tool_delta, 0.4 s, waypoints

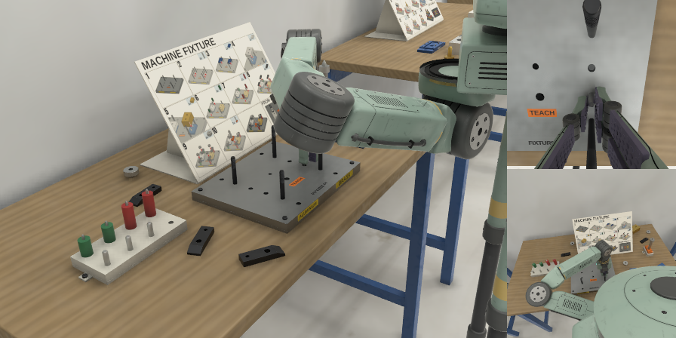R 87 531 1101, 0 100 0, 60 0 80, 9. Base. Camera 581, -3 45 89, 100 6 0

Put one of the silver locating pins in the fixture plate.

R499500500500500500517 B500500500
